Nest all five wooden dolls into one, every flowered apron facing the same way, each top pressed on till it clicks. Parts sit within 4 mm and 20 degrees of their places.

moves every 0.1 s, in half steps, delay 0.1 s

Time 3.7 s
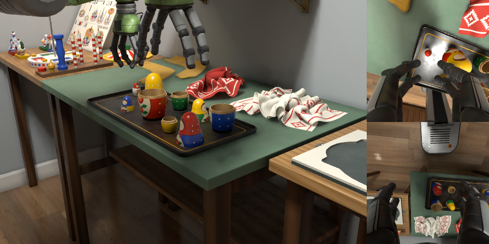C521 R495544447500600500432500574126t518426647i518574647m482574647r482426647e450505389 L459573565500600500582500442034t518527646i518477646m482477646r482523646e413510503

L498514499
L497540501
L498562499
L500570500
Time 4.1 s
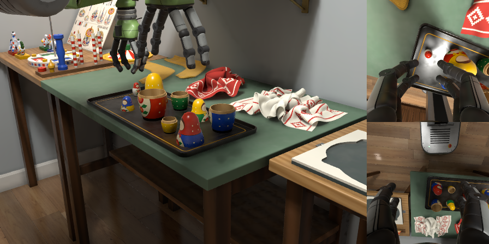C521 R495544447500600500432500574126t518426647i518574647m482574647r482426647e450505390 L459577565500600500582500442037t518527647i518474646m482474646r482526646e413511503

L499562497
L499544497
L499524497
hold
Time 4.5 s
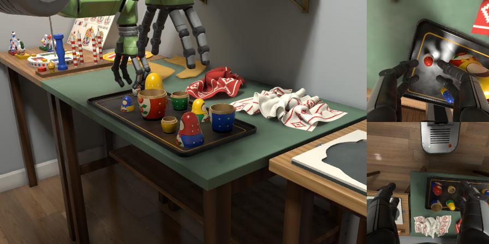C521 R495544448500600500432500574126t518426647i518574647m482574647r482426647e450505390 L459589565500600500582500442037t518527647i518473646m482473646r482527646e414513504

hold
hold
hold
hold
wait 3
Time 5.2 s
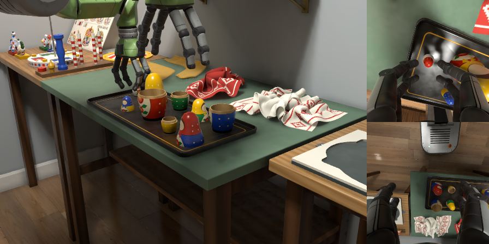C521 R495544447500600500432500574126t518426647i518574647m482574647r482426647e450505390 L459590565500600500582500442037t518527647i518473646m482473646r482527646e413514504

hold
Re502510504 Le502498501
Lt500497500i500501501m500501501r500499501
R519500493e508508510 Lt500492500i500506501m500506501r500494501
R542498486e513502517 Lt500487499i500511500m500511500r500489500
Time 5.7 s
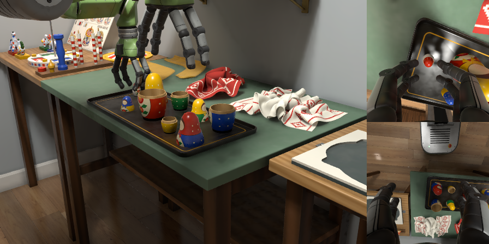C521 R495544447500600500432500573126t518426647i518574647m482574647r482426647e450506390 L459590565500600500582500442035t518525647i518474647m482474647r482526647e413514504

R569498479 Lt500487500i500513500m500513500r500487500
R589498472 Lt500495500i500511500m500511500r500489500
R604500467 Lt500498500i500502500m500506500r500494500
R611500464 Lt500496498i500505498m500503498r500497498
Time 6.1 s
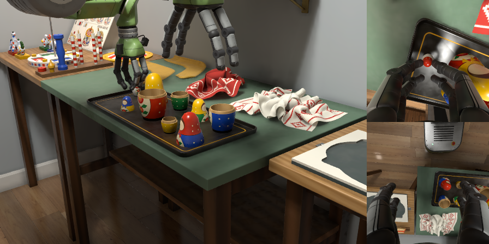C521 R510544443499600500432499574126t518426647i518574647m482574647r482426647e454506394 L459590565500600500582500442015t518515647i518484648m482487647r482513647e413514504

R615498465 L499496497t500489496i500512495m500509495r500491495
R615496465 L499492497t500484493i500520491m500516492r500484492
R610496466 L501478491500492500500t500483493i500523490m500517492r500483492
R600498467 L506462483500482500500i500524489
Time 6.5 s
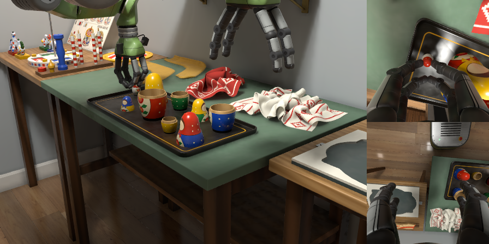C521 R534544436498600500432499574126t518426647i518574647m482574647r482426647e468504401 L459590565500600500582500443012t518512647i518484647m482494643r482506643e413514504

R582498473e560490513 L514446466500464500500
R562498479e544488508 L519438453500448500500e501502472
R536498487 L524432445500436500500e502504471
L525432440499432502500
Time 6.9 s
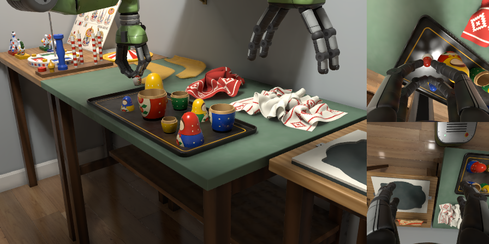C521 R549544432499600500432499574126t518426647i518574647m482574647r482426647e481501404 L462580559501600501593500463012t518512647i518484647m482494643r482505643e412514499

R500496500 L527436439499428502500
L527450437497424501500
L530468432497420501500
L531488430497418501500
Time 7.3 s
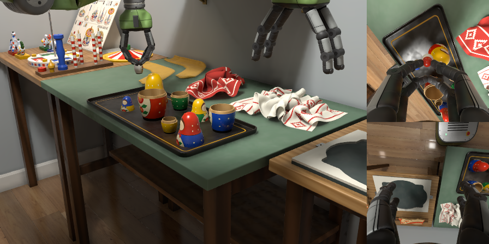C521 R551543431500600500432500574126t518426647i518574647m482574647r482426647e482501404 L468567545500600501598499520012t518512647i518484647m482494643r482505643e412515492

L532502428499416502500
L534504429500416500500
L531506430498418499500
L531506430498418499500
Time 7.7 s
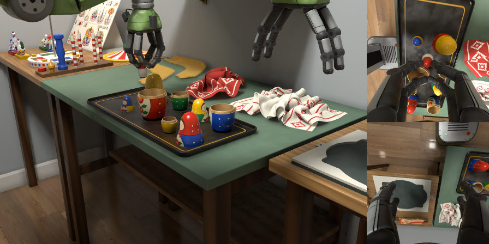C521 R551544431500600500432500574126t518426647i518574647m482574647r482426647e482501404 L475567530500600501569499572012t518512647i518484647m482494643r482505643e413518486

L531506430498416499500
L531504430500416500500
L531506430498416499500
L531506430498416499500
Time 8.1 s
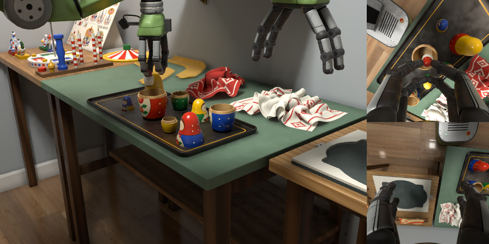C521 R551544431500600500432500574126t518426647i518574647m482574647r482426647e482501404 L482568516500600501517499599012t518512647i518484647m482494643r482505643e415521481

L529510429498416499500
L530514432500418500500
L527528437498424499500
L525536443498432499500
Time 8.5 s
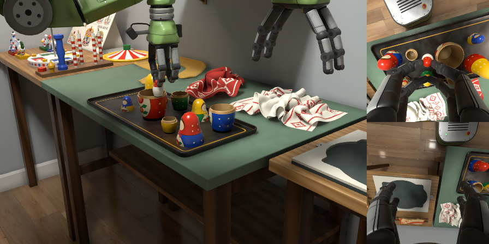C521 R551544431500600500432500574126t518426647i518574647m482574647r482426647e482501404 L488570503500600501465499594012t518512647i518484647m482494643r482505643e417523476

L519536453498444499500
L512528465500456500500
L505516480499474497500
L500506493499490497500
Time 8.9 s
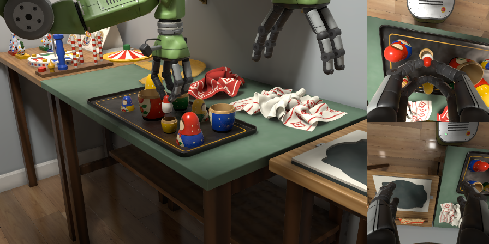C521 R551544431500600500432500574126t518426647i518574647m482574647r482426647e482501404 L493578492499600501428499570012t518512647i518484647m482494643r482505643e419525473

hold
hold
hold
hold
hold
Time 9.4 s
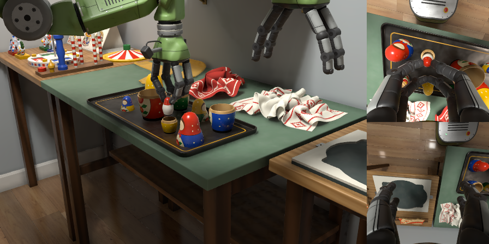C521 R551544431500600500432500574126t518426647i518574647m482574647r482426647e482501404 L493578492500600500427500569012t518512647i518484647m482494643r482505643e419525473

R496498500 L497498501
hold
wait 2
L499510502500514500500
L501524503500526500500
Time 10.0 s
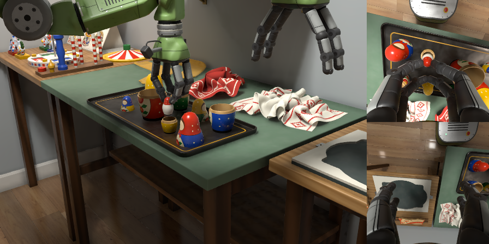C521 R551544431500600500432500574126t518426647i518574647m482574647r482426647e482501404 L493578492500600500428500569012t518512647i518484647m482494643r482505643e419525473

L499534502500520500500
L498536499500508500500
L498532499
L497526501
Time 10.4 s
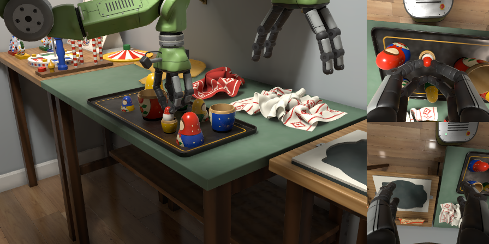C521 R551544431500600500432500574126t518426647i518574647m482574647r482426647e482501404 L494585492500600500436500577012t518512647i518484647m482494643r482505643e419526473

L497518501
L496510500
hold
hold
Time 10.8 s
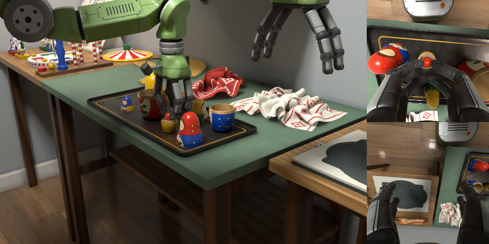C521 R551544431500600500432500574126t518426647i518574647m482574647r482426647e482501404 L494589492500600500436500577012t518512647i518484647m482494643r482505643e419526473

R497498501
hold
Lt500488495i500518492m500510495r500490495
Lt500496499i500506498m500503499r500497499
L497500501t500501500i500499500m500499500r500501500
Lt500501500i500499500m500499500r500501500
L497498501t500502500i500499500m500498500r500502500
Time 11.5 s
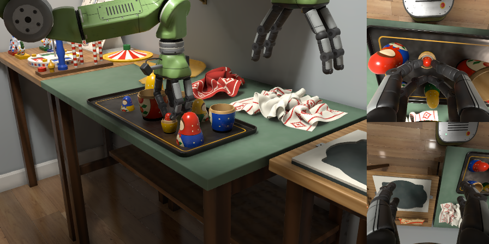C521 R551544431500600500432500574126t518426647i518574647m482574647r482426647e482501404 L494589492500600500436500577015t518513647i518482647m482493644r482507644e419526473

L497494498t500502500i500498500m500498500r500502500
L496490500t500506500i500495500m500494501r500506501
L496472502t500511500i500490500m500486502r500514502
L491452511500498500500t500515499i500486499m500480502r500520502
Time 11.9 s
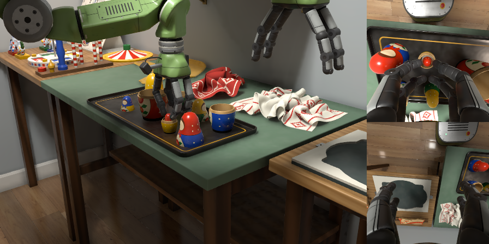C521 R551544431500600500432500574126t518426647i518574647m482574647r482426647e482501404 L493588492500600500436500577023t518518647i518479647m482489644r482511644e418526473

L477444530500490500500i500490500m500483502r500517502
L458450554500484500500i500495500m500489501r500511501
L445466574500478500500i500499500
L437480584499474502500m500497500r500503500
